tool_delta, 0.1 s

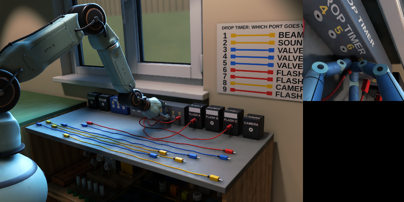R 37 432 1334, 55 51 66, 83 -42 -37, 2, tips 0 -13 145, 1 1 140, -11 7 145. Base. Camera 484, -2 27 96, 100 6 0

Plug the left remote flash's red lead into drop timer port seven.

R503501506500501500498t500515492i490494493m520487486 B500500500
